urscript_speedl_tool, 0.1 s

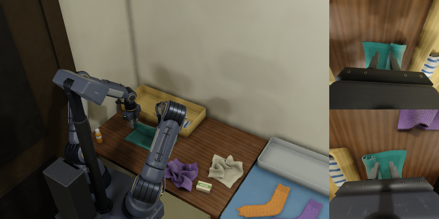R -57 1304 1364, 2 100 3, -57 4 -82, 29. L -246 1304 1499, 2 100 3, 57 -4 82, 29. Base. Camera 1376, -3 63 78, 100 5 0

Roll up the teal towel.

speedl(in_tool([0.008, 0.123, 0.026, -0.09, 0.00, 0.00]), a=5) # right
rq_move(189) # right
speedl(in_tool([-0.003, -0.119, 0.026, 0.09, 0.00, 0.00]), a=5) # left
rq_move(189) # left
set_base([0.000, 0.000, 0.00])
